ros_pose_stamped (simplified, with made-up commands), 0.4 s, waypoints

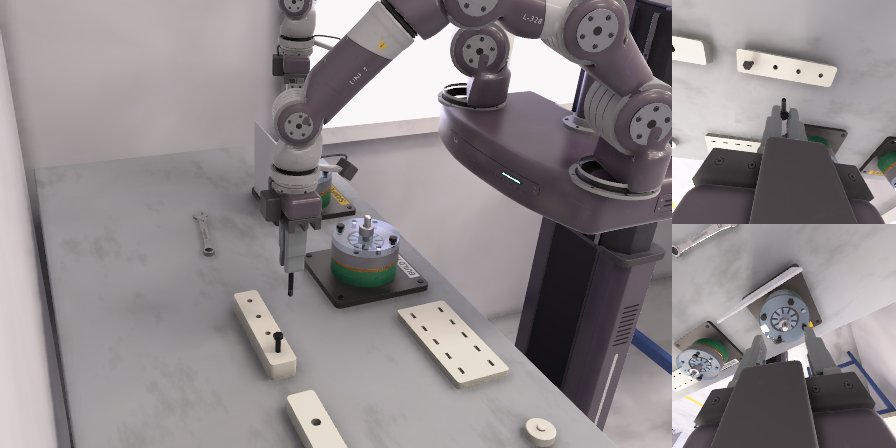R 348 -379 1053, 0 0 -100, -33 -94 0, 56. L 515 47 984, 1 0 -100, -2 -100 0, 12. Base. Camera 844 872 1527, -38 -79 -47, -91 41 6
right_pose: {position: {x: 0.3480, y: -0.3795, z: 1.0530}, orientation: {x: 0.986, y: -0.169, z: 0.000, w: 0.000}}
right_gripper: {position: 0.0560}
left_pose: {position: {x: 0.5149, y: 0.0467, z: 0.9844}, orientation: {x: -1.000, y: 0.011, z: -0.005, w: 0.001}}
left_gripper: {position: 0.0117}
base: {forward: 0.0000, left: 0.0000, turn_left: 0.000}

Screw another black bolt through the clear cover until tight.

right_pose: {position: {x: 0.3480, y: -0.3794, z: 1.0531}, orientation: {x: 0.986, y: -0.169, z: 0.000, w: 0.000}}
left_pose: {position: {x: 0.4615, y: 0.0172, z: 0.9987}, orientation: {x: -0.911, y: -0.413, z: -0.001, w: -0.001}}
left_gripper: {position: 0.0000}
base: {forward: 0.0002, left: -0.0002, turn_left: 0.000}
